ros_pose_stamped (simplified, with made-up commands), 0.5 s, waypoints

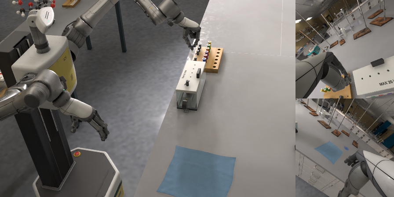R 520 -499 303, 0 0 -100, 100 0 0, 104, tips 9 -10 133, 25 112 135, 7 113 135, -11 113 131. L 733 277 220, 0 0 -100, -97 -25 0, 1, tips 16 -38 134, 18 -60 135, 7 -49 68, -11 -47 60. Base. Camera 1076 -1348 1184, -28 74 -61, 95 28 -9
right_pose: {position: {x: 0.5204, y: -0.4985, z: 0.3031}, orientation: {x: -0.707, y: -0.707, z: 0.001, w: 0.001}}
right_gripper: {position: 0.1037}
right_thumb: {thumb_x: 0.0088, thumb_y: -0.0100, thumb_z: 0.1331}
right_index: {index_x: 0.0249, index_y: 0.1123, index_z: 0.1349}
right_middle: {middle_x: 0.0065, middle_y: 0.1127, middle_z: 0.1353}
right_ring: {ring_x: -0.0114, ring_y: 0.1131, ring_z: 0.1313}
left_pose: {position: {x: 0.7326, y: 0.2771, z: 0.2197}, orientation: {x: 0.791, y: -0.612, z: 0.001, w: 0.001}}
left_gripper: {position: 0.0006}
left_thumb: {thumb_x: 0.0165, thumb_y: -0.0377, thumb_z: 0.1336}
left_index: {index_x: 0.0179, index_y: -0.0602, index_z: 0.1354}
left_middle: {middle_x: 0.0073, middle_y: -0.0488, middle_z: 0.0679}
left_ring: {ring_x: -0.0111, ring_y: -0.0470, ring_z: 0.0602}
base: {forward: 0.0000, left: 0.0000, turn_left: 0.000}

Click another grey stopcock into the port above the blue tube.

right_pose: {position: {x: 0.5205, y: -0.4987, z: 0.3030}, orientation: {x: -0.707, y: -0.707, z: 0.000, w: 0.001}}
left_pose: {position: {x: 0.7441, y: 0.1500, z: 0.2199}, orientation: {x: 0.796, y: -0.605, z: 0.000, w: 0.000}}
left_gripper: {position: 0.0000}
left_thumb: {thumb_x: 0.0204, thumb_y: -0.0742, thumb_z: 0.1156}
left_index: {index_x: 0.0247, index_y: -0.0244, index_z: 0.1145}
left_middle: {middle_x: 0.0073, middle_y: -0.0484, middle_z: 0.0680}
left_ring: {ring_x: -0.0111, ring_y: -0.0463, ring_z: 0.0606}
base: {forward: 0.0002, left: -0.0001, turn_left: 0.000}
